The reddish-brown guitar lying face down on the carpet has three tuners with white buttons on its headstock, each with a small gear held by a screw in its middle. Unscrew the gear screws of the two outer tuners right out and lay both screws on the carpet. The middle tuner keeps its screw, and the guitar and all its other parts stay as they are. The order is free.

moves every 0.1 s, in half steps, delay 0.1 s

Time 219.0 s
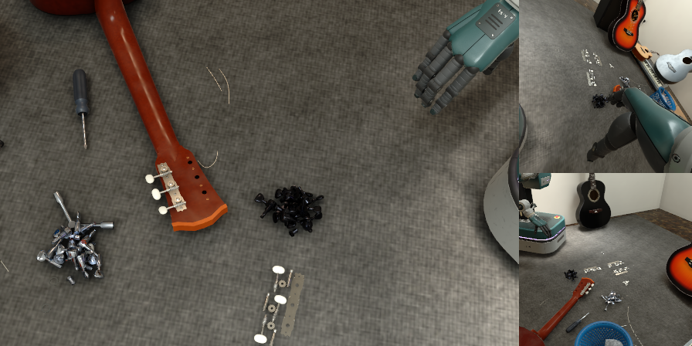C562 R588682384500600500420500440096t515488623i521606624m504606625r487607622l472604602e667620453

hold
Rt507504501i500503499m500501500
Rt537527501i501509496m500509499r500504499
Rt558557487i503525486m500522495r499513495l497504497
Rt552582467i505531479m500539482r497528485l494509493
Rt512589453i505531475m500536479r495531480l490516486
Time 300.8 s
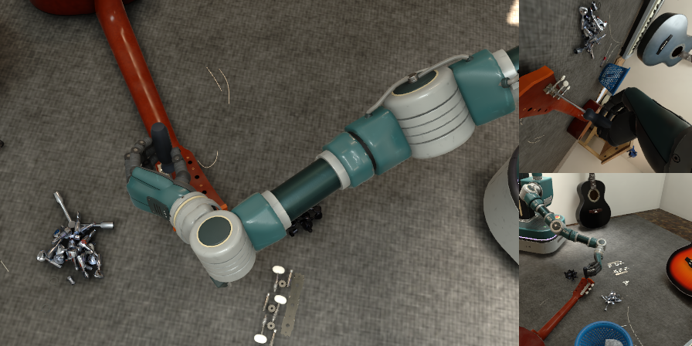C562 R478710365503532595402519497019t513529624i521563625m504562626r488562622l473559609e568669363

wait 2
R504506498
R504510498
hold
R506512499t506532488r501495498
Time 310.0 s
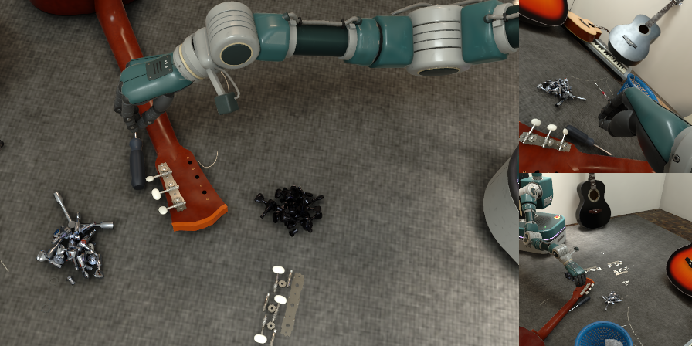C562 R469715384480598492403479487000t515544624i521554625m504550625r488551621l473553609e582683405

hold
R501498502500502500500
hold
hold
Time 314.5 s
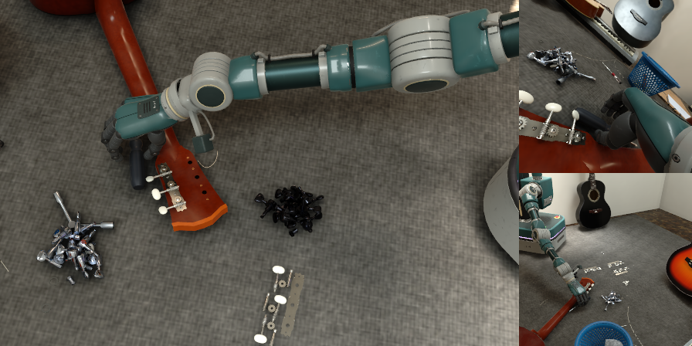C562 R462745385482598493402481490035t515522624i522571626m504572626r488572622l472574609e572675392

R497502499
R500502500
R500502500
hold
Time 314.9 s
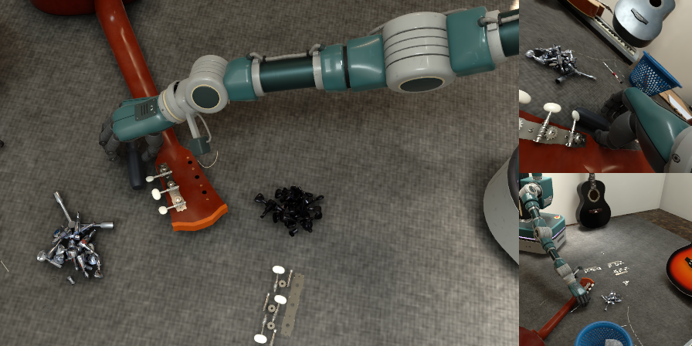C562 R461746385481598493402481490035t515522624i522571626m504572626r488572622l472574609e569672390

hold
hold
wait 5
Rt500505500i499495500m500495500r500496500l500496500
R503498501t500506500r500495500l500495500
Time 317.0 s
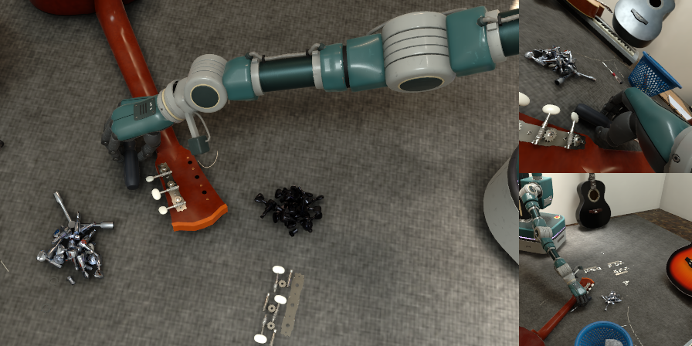C562 R461744385481598493402481490020t516529624i521563626m504563625r487564621l472559609e570674391

R500458500
R503450501
R509444500
R518444500500502500500
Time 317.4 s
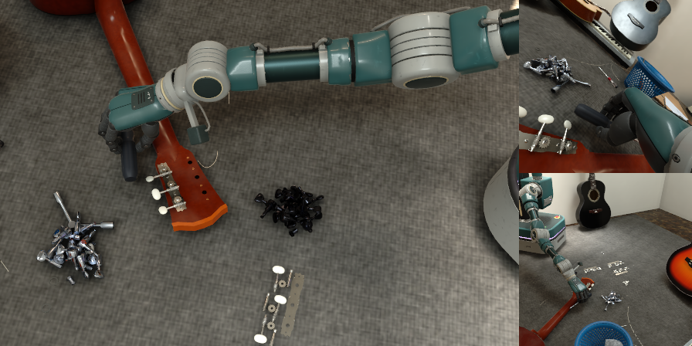C562 R461735385481598493402481490020t516529624i521563626m504563625r487564621l472559609e575678396

R526448502500508500500
R534458505500516500500
R540470506499524498500
R540484508499530498500
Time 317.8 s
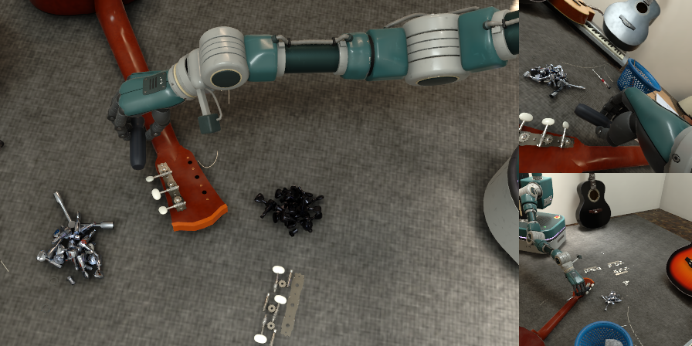C562 R468726386481598495402481500020t516529624i521563626m504563625r487564621l472559609e583685401

R540494508500536500500
R541500510500538500500t499520494
R541500510500540500500
R541500510500540500500
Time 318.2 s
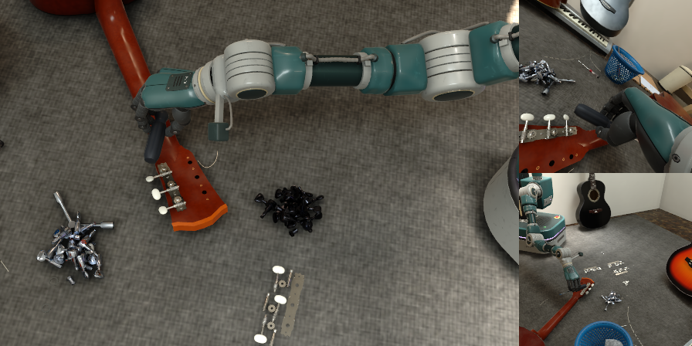C562 R476725389480598500406481527020t515528624i521563626m504563625r487564621l472559609e591692398

R540500508500540500500
R540502508502540499500
R540502508502540499500
R540500508502540499500
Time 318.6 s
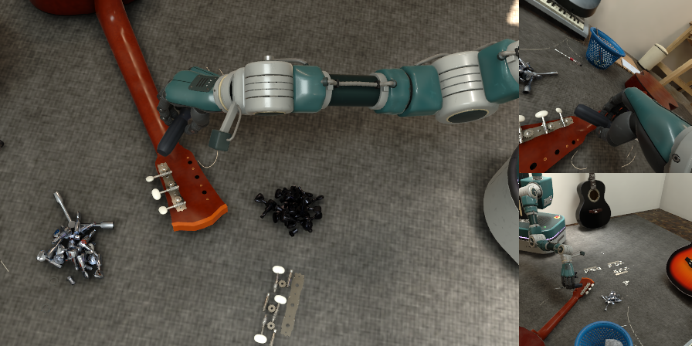C562 R485725391480598506418480553020t515528624i521563626m504563625r487564621l472559609e596697391

R540500508502538499500
R540500508500538500500
R540500508499540498500
R540500508501540497500
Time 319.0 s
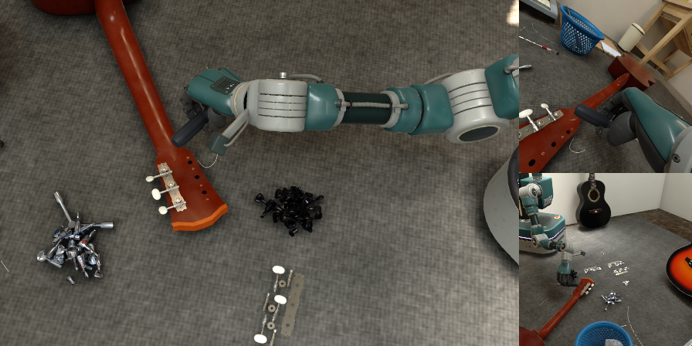C562 R494725394483598511436480574020t515528624i521563626m504563625r487564621l472559609e599700385

R540500508502540499500
R540502508502540499500
R539500509500540500500
R539500509499538498500
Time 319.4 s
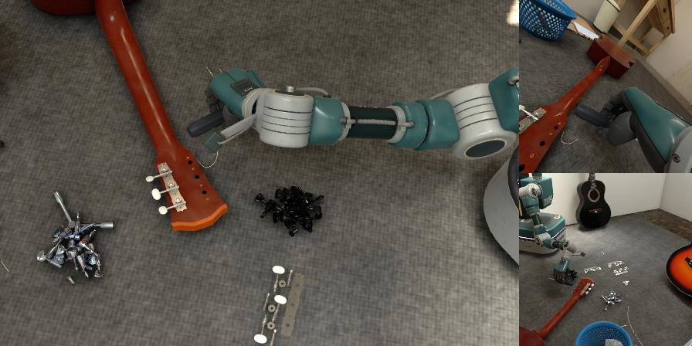C562 R503726397486598516460480590020t515528624i521563626m504563625r487564621l472559609e600701379

R539500509499538498500
R540500511502540499500
R540500511502540499500e494496492
R540500511500540500500e493496504
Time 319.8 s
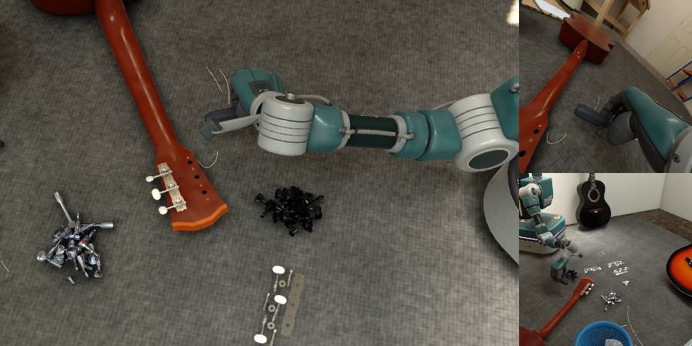C562 R511726399492598519487480597020t515528624i521563626m504563625r487564621l472559609e600700375

R541506513500538500500e495498507
R540516511500534500500
R538530512499530498500e504502503
R537540510499528498500e505502518
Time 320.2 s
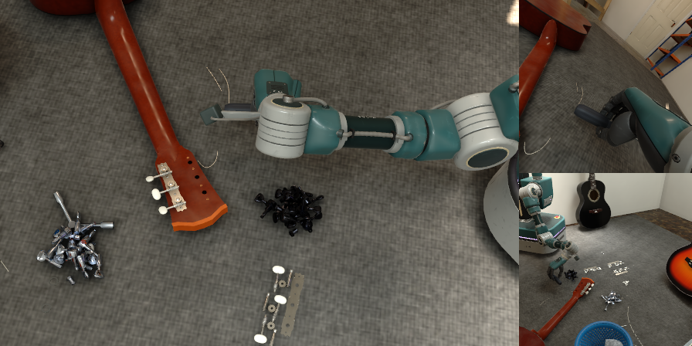C562 R519730401496598520512481597020t515528624i521563626m504563625r487564621l472559609e600700375

R532546510502524499500e504504529
R526548507502518499500e505504527
R519544506500512500500e503502519
R511536503498506501500e502500512
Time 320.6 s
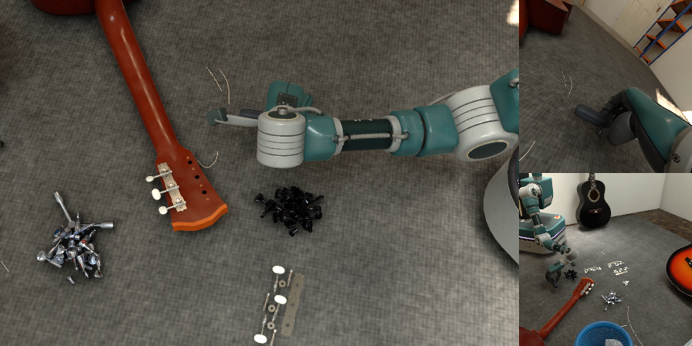C562 R525740403500598521525480595020t515528624i521563626m504563625r487564621l472559609e601701381

R505526502e500500509
R501516502500502500500e498500505
R500506500
hold
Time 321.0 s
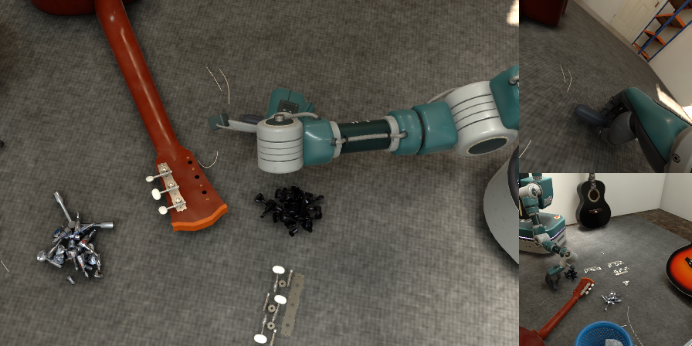C562 R526744403500598521527480594020t515528624i521563626m504563625r487564621l472559609e601701382

R500498500
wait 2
R500500500
R500502500
R500506500t499521493
R500506500
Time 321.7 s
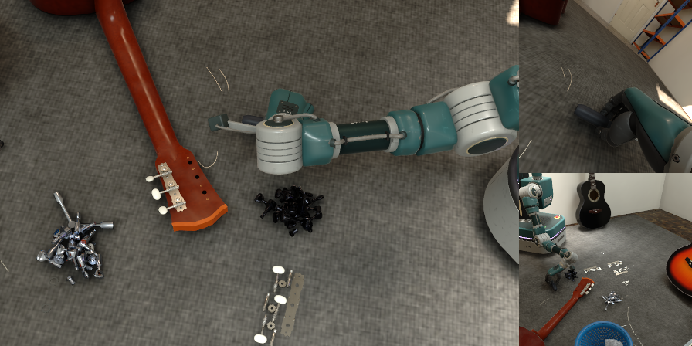C562 R526745403500598521527480594020t515528624i521563626m504563625r487564621l472559609e601701382

R500506500
R500506500
R502508499
R502508499
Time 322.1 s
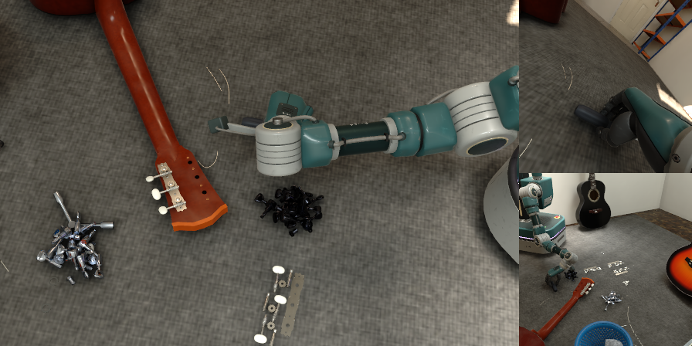C562 R526747403500598521527480594020t515528624i521563626m504563625r487564621l472559609e601701381

R500498500
hold
hold
hold
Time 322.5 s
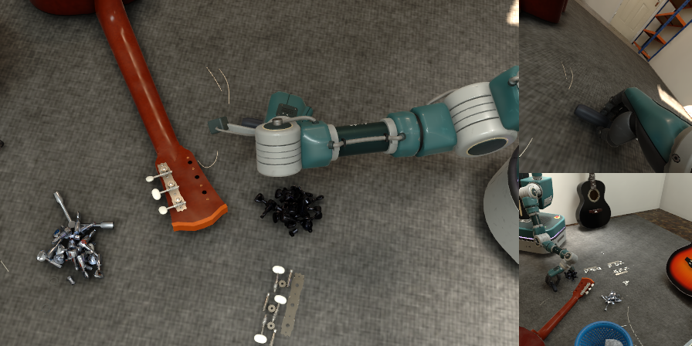C562 R526747403500598520527480594020t514528624i521563626m504563625r487564621l472559609e601701381

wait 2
Rt499515496i500490497m501496499r500498500
Rt500505499i500497499m500499500r500499500
Rt500499500i500501500m500501500r500501500l500501500
Rt500499500i500502500r500501500l500502500
Rt500499500i500502500m500502500r500502500l500503500
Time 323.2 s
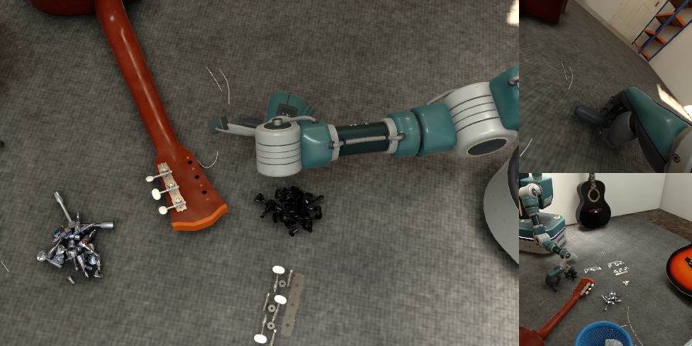C562 R526746403500598520527480594022t515527625i521564626m504564626r487565622l472559609e601701381

Rt500498500i500502500m500503500r500503500l500503500
Rt500494500i500506500m500506500r500506500l500507500
Rt500489500i500510500m500510500r500510500l500514500
Rt500488500r500507500l501512500
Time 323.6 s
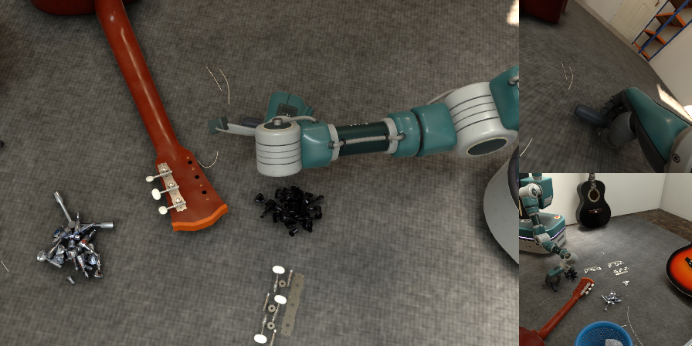C562 R526746403500598520527480594029t515525624i521569626m504569626r487570622l472565609e601701381

Rt500489500l500510500
Rt501491499
Rt501492500
Ri500499499l500501500
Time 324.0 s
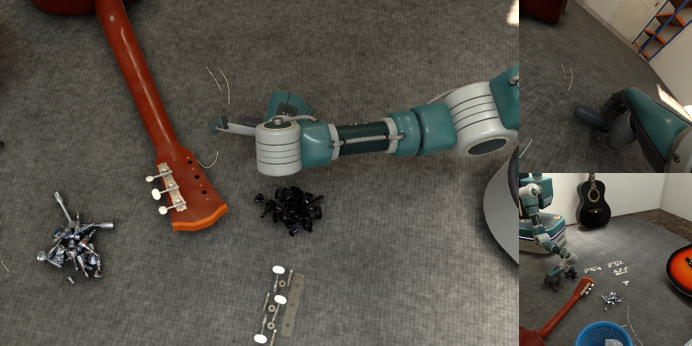C562 R526746403500598520527480594044t515517624i521576626m504576626r487575622l472577610e601701382

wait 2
Rt500496500
Rt500497501
hold
R501496497
R502490499t500498501
R500480500500496500500
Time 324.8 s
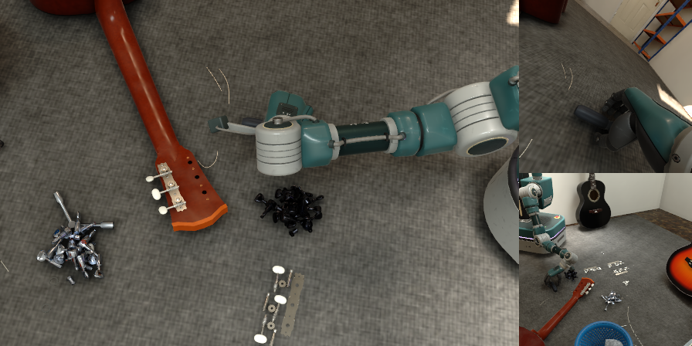C562 R526746403500598520527481594046t515514625i521575625m504576626r487575622l472578610e602701381

R500472500498490501500t500502500i500503501m500502500r500502500l500502500e505502522
R498470501497480499500t500503499m500502499e512504544
R499472503495468498500i500502500e522504559
R501476502493452499500e535504574
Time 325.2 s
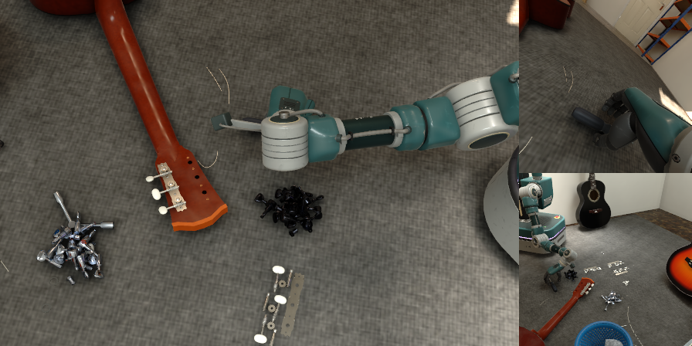C562 R525740403498598518513482598046t515516624i521577626m504577625r487577622l472579610e604702389

R501480502491440500500e546502582
R501486502490432498500e554500585
R499488503487426498500
R499490503487424498500
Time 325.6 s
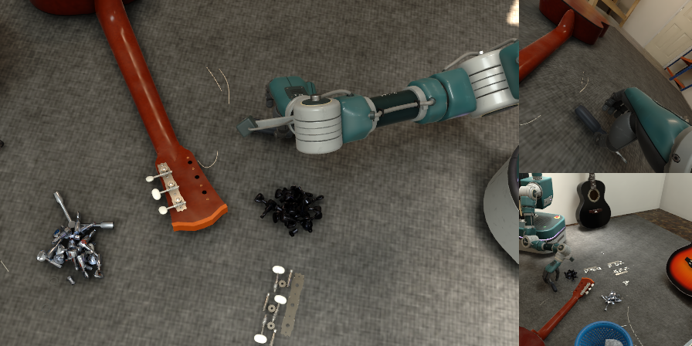C562 R525737403493599511473488595046t515516624i521577625m504578625r487577622l472580610e614702407

R497488504487424500500
R497488504487426500500e546466591
R497488504488424499500
R497488504488424499500
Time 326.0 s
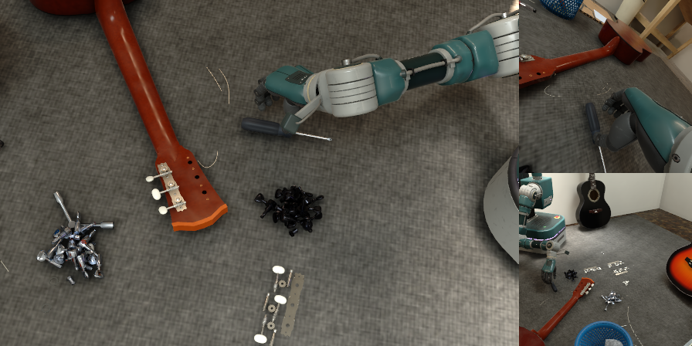C562 R525735403492600498426496568046t515516624i521577625m504578625r487577622l472580610e623695425

R496490505488424499500
R494492506489426501500
R494494506491426500500
R494496506496424500500
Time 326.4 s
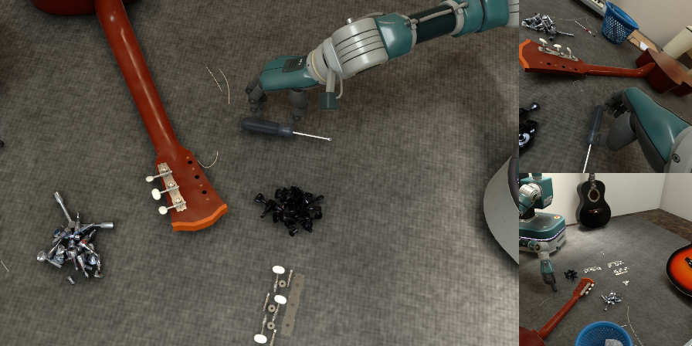C562 R524734402498599488402500519046t515516624i521577625m504578625r487577622l472580610e625682442

R494498506497424499500
R494500506498426501500
R493498504498428501500
R491498505498430501500
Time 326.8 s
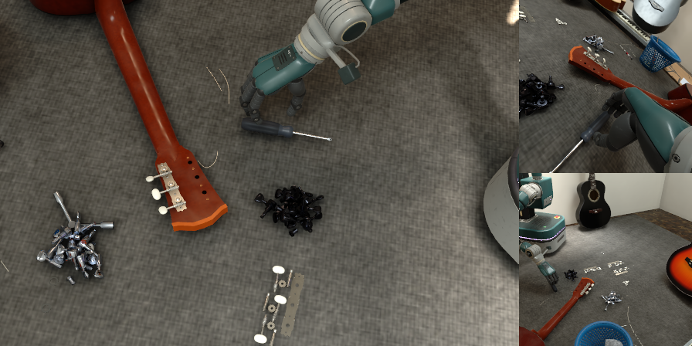C562 R524734402506599488407501464046t515516624i521577625m504578625r487577622l472580610e614663452

R490500503498428501500
R493500499498426501500
R495500498498424501500
R496502497498428501500
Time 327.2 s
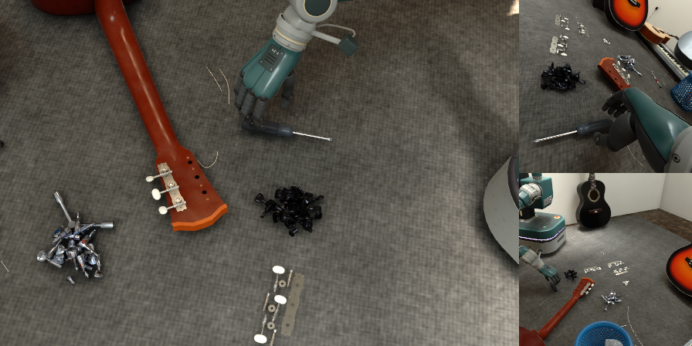C562 R523734402511599491437500422046t515516624i521577625m504578625r487577622l472580610e604664447

R496504497500436500500
R497506499500450500500
R498506501501464502500
R502508499500478500500
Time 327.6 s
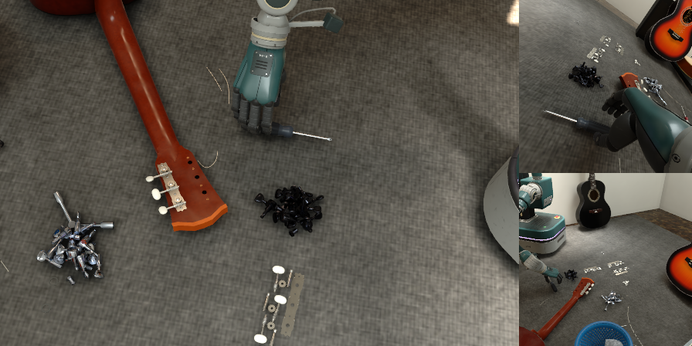C562 R522736403514599496475500403046t515516624i521577625m504578625r487577622l472580610e595666440

R502508499500490500500
hold
hold
hold
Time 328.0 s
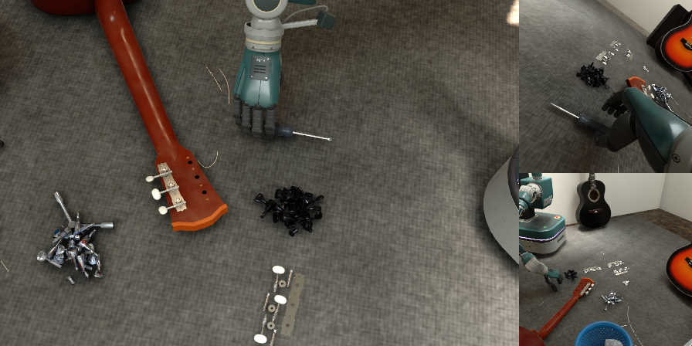C562 R523737402514599497482500402046t515516624i521577625m504578625r487577622l472580610e594667438

R501508502r500499500l500498500
R505518504499498503500t500506500i500498500m500499500
R507524505t500502500m500498500l500499500
R507524505t500505500i500498500m500499500
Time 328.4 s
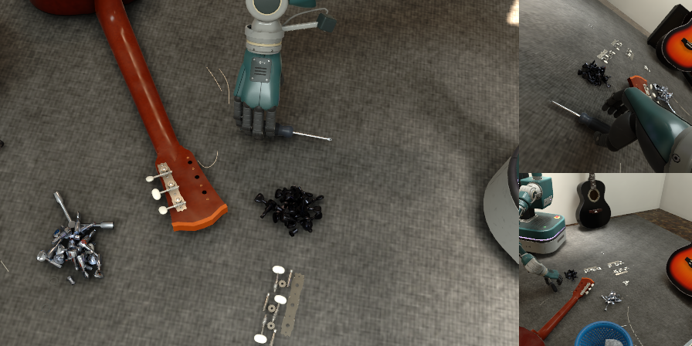C562 R523740403513599497483499402042t515520624i521576625m504577625r487576622l472578610e594669438

R507524505498500501500t500511498i500494499m500497499
R506520503t500499500i500500501m500499500
R505512502i500501501
hold
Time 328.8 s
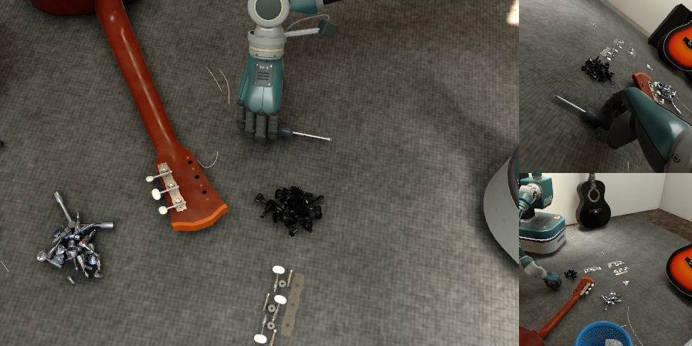C562 R524745404513599496483498402038t515522624i521574626m504575625r487576622l472578610e595671436

Ri500501500
hold
R500498500
R500502500
R500504500
R500506500
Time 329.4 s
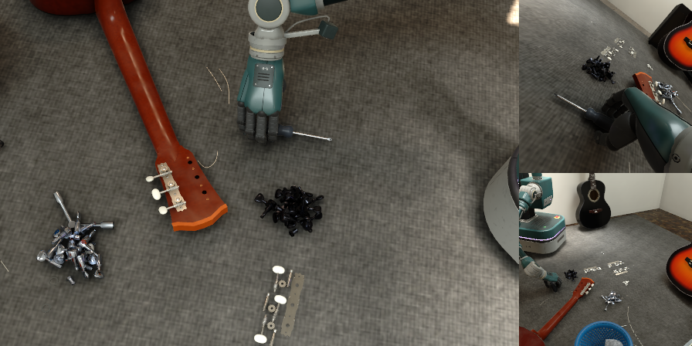C562 R524746404513599496483498402041t515519624i521575626m504575625r487576622l472578610e595671436

R500506500
R500508500
R500508500
R500506500
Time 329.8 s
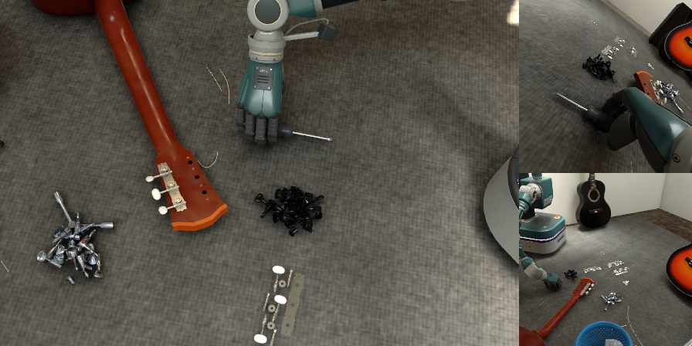C562 R524747404513599496483498402041t515519624i521575626m504575625r487576622l472578610e594672435

R501506502
R503510501m500500501
R502498499
Rt499499501
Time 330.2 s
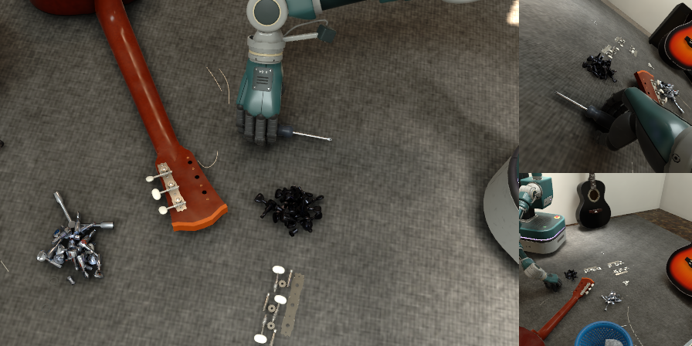C562 R524748404512599496483498402041t516519624i521575626m504575624r487576622l472578610e594672435

Rm500501501
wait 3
Rt500506499i500493499m500495500r500494500l500496500
R501502497500498500500
Rt500506500i500494500
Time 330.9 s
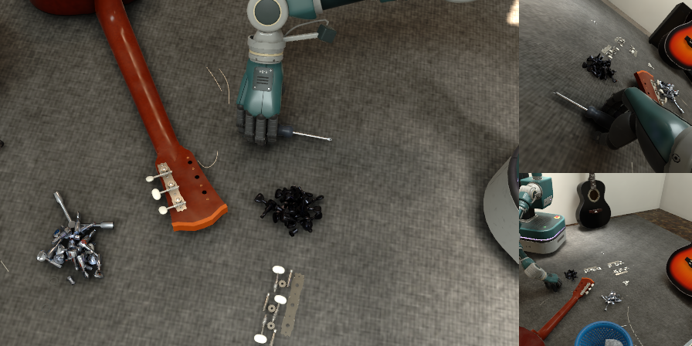C562 R524747404513599496483498402038t515521625i521572625m504574625r487573622l472576610e594672435

Rt500504500i500496500m500495500r500494500l501496500
Rt500503500i500496500m500495500r500494500l501496500
Rt500504500i500495500r500494500l500495500
Rt500504500i500495500m500494500r500494500l500495500
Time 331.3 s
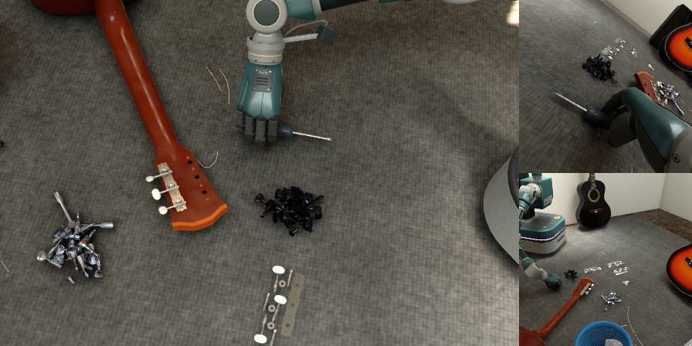C562 R524747403512599495484497401027t515526624i521565625m504570626r487565622l473571610e594672434

Rt500504500i500496500m500494500r500494500l500495500
Rt500499500i500501500r501499500l500494500
Ri500501500m500493500l500494500
Rm500493499l500494500
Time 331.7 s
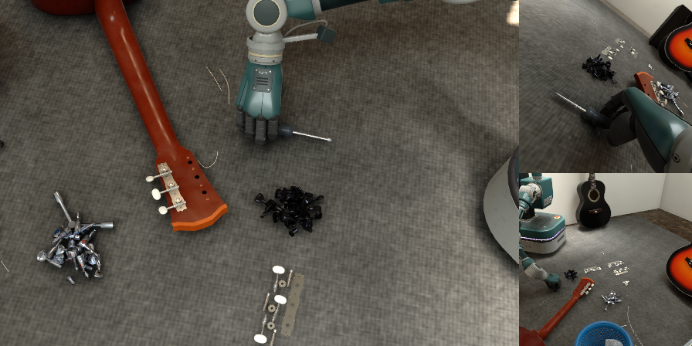C562 R524747403512599495484497401025t515526625i521565626m504568626r487563622l472565610e594672434

R502502504m500493499l500494500
R502500504m500492499l500494500
Rm500494500l500494500
R503496501t500510498i500495499m500498499r500498499l500501500
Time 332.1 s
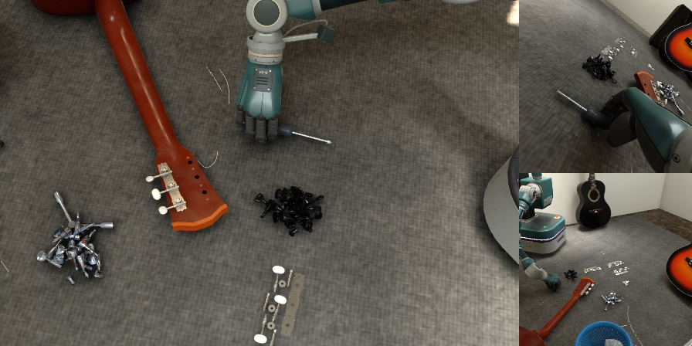C562 R524747403513599495483498401024t515525625i521565626m504562626r488563622l472557610e594672434

R501490502t502527492i499486496m500495497r500496499
R500484500t504540482i499480492m500491495r500495498
R499472498t505541480i499478491m501488494r500495498
R500464500t504541480i499475490m501486494l500500499
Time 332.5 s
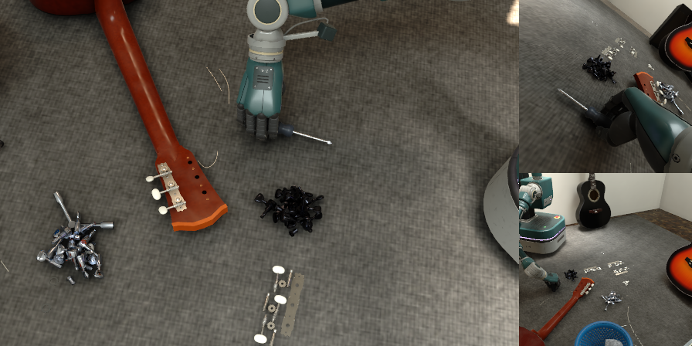C562 R524745404513599496483498401019t516530624i520564626m503562626r488561621l472559610e595671436

R498452501501500502500t504539481l500499499
R498446496500500504500t503539481
R494442494500500509500i504473489r500498500
R492444489498498513500
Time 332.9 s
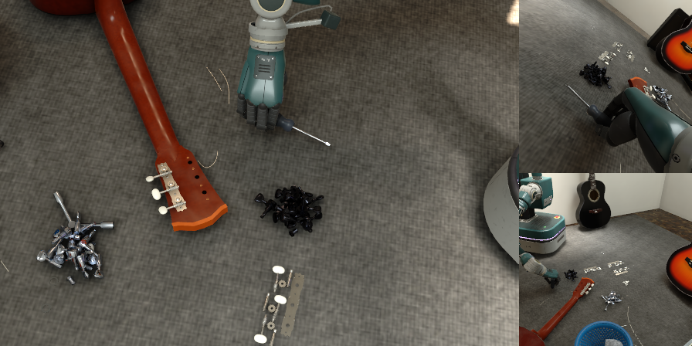C562 R524736403511599496484498401018t518531624i515565625m503561625r488558620l472558609e597666441

R487448484499498519500
R483454482498498526500t500542479i492479491r501494498l501499500
R482460478499496532500i490484493m500488494
R480466474499494537500
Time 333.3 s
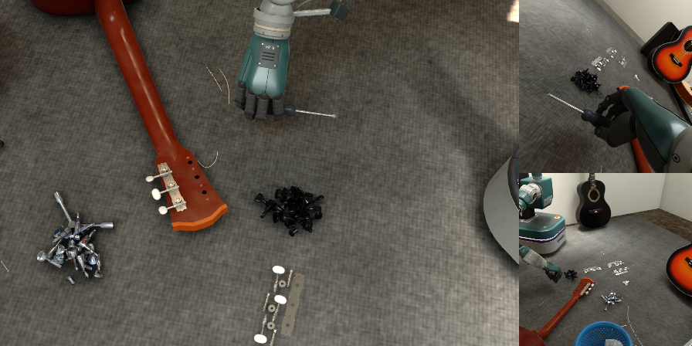C562 R520725400495600495486495401019t516527625i527560625m504561625r488562622l472559609e601664445

R476468472500494538500t503543479i495481492l501499500e522508507
R474470473498496539500i497478491m501487494e520512503
R475470470498496539500
R475472470498494539500
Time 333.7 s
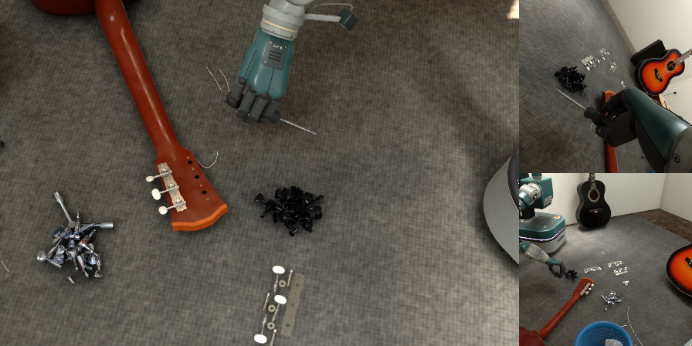C562 R514719394468595494491491401018t516529624i522563625m503562625r488561621l473557609e605666446

R475470470498494539500
R476472472498494539500
R474472473498496539500
R473472471499496541500
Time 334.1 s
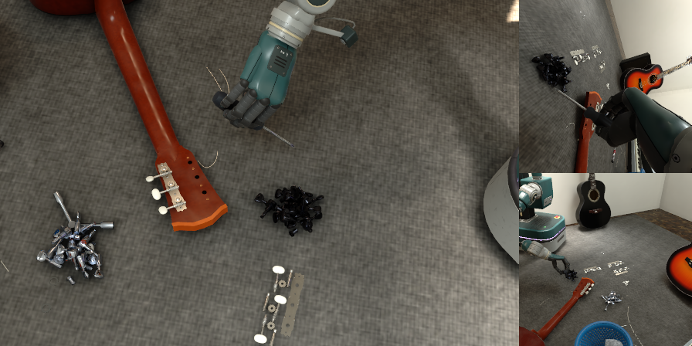C562 R508713388443582491498488401018t516529624i522563625m503561625r488561621l473557609e609672444

R475472470499494541500
R475474470498494539500t502541480i498477490m502486494r500494498l499499500
R473474471498494539500
R473476471498496539500
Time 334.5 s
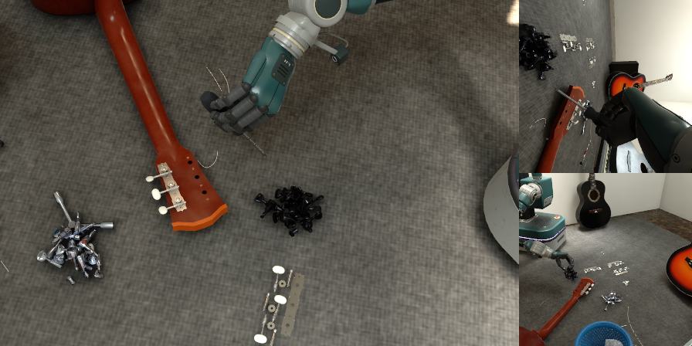C562 R501707382423562488506487401018t516529624i521563625m503561625r487560621l473557609e611680439

R472474472498496539500
R471476470498494539500t501541480r501494498l500501500
R472480472499494537500
R472486472500494534500
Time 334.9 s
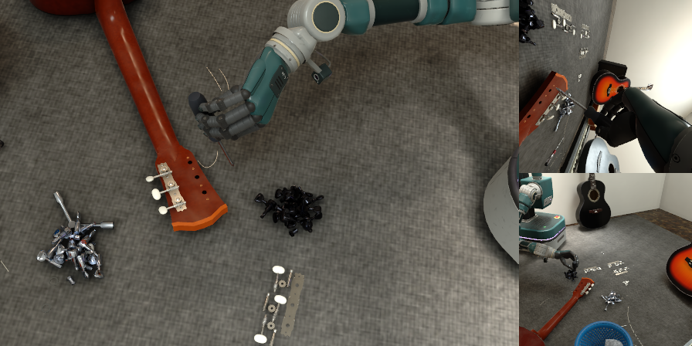C562 R495701376409538484513489401018t516529624i521563625m504561625r487560621l472557609e611689429

R470494473499492528500
R471504475499492523500m501487494l500499500
R472514476498492517500
R474518480499492512500
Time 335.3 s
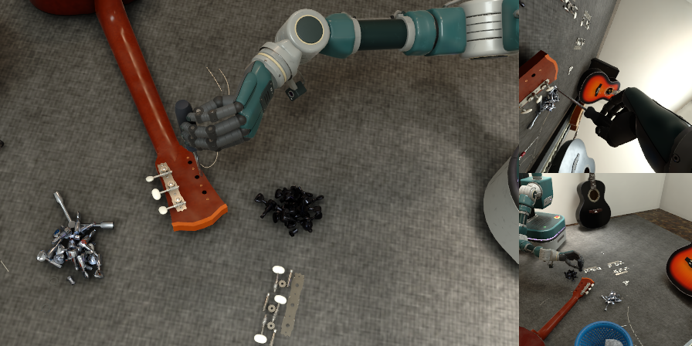C562 R488700370404520479520491402018t516529624i521563625m504561625r487560621l472557609e607695417

R478520484501494506500
R482518487499494503500
R488516490
R491508496500498500500
